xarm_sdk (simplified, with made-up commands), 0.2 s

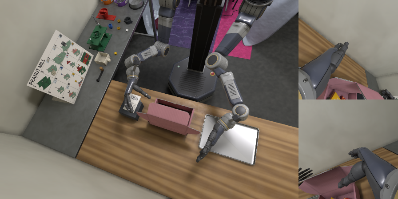R 673 -191 237, 51 78 -38, 86 -46 22, 96, tips 15 -12 123, 21 106 124, 4 106 125, -12 107 121, -28 104 102. L 752 103 224, 26 -96 -12, -93 -28 22, 30, tips 56 -104 74, 26 -143 96, 4 -154 102, -18 -145 97, -40 -123 85. Base. Camera 886 51 1008, -30 -25 -92, -33 93 -14
right.set_servo_cartesian([672.5, -191.2, 237.2, 149.8, -64.1, 89.7])
right.set_gripper_position(850)
right.move_thumb(15.1, -12.3, 123.0)
right.move_index(20.7, 106.0, 124.0)
right.move_middle(3.5, 106.1, 125.4)
right.move_ring(-12.4, 106.8, 121.3)
right.move_little(-27.9, 104.0, 102.4)
left.set_servo_cartesian([751.6, 103.3, 224.2, 118.4, -75.2, -12.4])
left.set_gripper_position(264)
left.move_thumb(55.9, -103.6, 74.3)
left.move_index(26.4, -143.2, 96.4)
left.move_middle(4.1, -153.7, 101.9)
left.move_ring(-17.9, -145.0, 97.3)
left.move_little(-40.1, -122.7, 85.1)
base.move(0.0, 0.0, 0.0)

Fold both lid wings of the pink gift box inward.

right.set_servo_cartesian([702.7, -192.8, 231.9, 175.6, -72.8, 70.1])
right.move_thumb(15.2, -12.3, 123.1)
right.move_index(20.6, 106.1, 124.4)
right.move_middle(3.6, 106.3, 125.4)
right.move_ring(-12.4, 106.4, 121.4)
right.move_little(-27.9, 104.3, 102.5)
left.set_servo_cartesian([751.7, 103.4, 224.0, 118.2, -75.2, -12.3])
left.set_gripper_position(265)
left.move_thumb(55.5, -103.2, 74.8)
left.move_index(26.3, -143.2, 96.3)
left.move_middle(3.9, -153.1, 102.3)
left.move_ring(-17.7, -144.4, 97.8)
left.move_little(-40.1, -122.9, 85.0)
base.move(0.0, -0.1, 0.0)
